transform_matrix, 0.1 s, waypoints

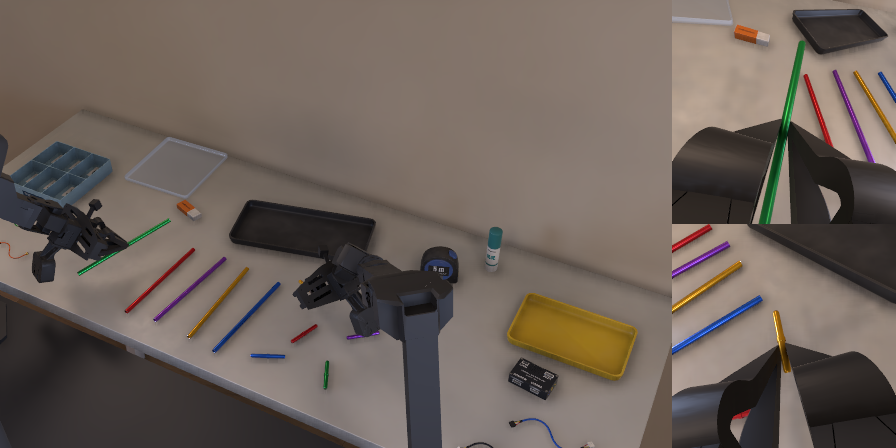R 416 -100 39, 24 55 -80, 92 -38 1, 6. L 335 278 63, 61 -35 -71, -45 -89 6, 8. Camera -547 -661 1144, 67 36 -65, 47 -88 -1
right matrix: 0.301 0.923 0.240 0.416 0.745 -0.385 0.545 -0.100 0.596 0.015 -0.803 0.039; gripper: 0.006
left matrix: 0.654 -0.446 0.611 0.335 -0.278 -0.893 -0.354 0.278 0.703 0.062 -0.708 0.063; gripper: 0.008

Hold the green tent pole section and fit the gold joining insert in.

right matrix: 0.311 0.916 0.252 0.421 0.733 -0.400 0.549 -0.109 0.604 0.014 -0.797 0.058; gripper: 0.001
left matrix: 0.598 -0.552 0.581 0.344 -0.327 -0.830 -0.452 0.248 0.732 0.080 -0.677 0.076; gripper: 0.003
